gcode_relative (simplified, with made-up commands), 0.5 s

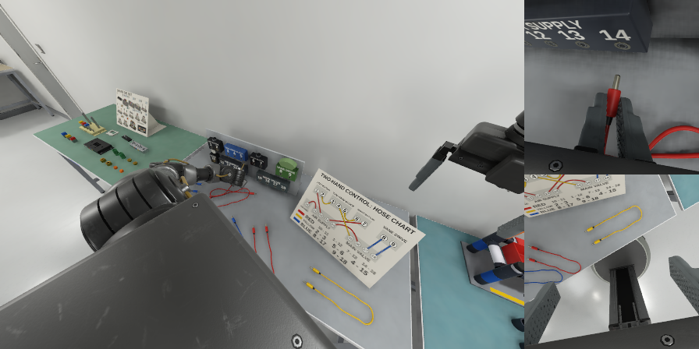R 456 -30 571, 0 0 -100, 0 -100 0, 110. L 454 677 59, 32 58 -75, 29 -81 -50, 12. Base. Head 48 46. Camera 104 61 813, 46 52 -72, 75 -67 0

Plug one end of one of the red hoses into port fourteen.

T2 G91 G1 X8.2 Y3.3 Z-0.7 A0.0 B0.0 C0.0 S0.0
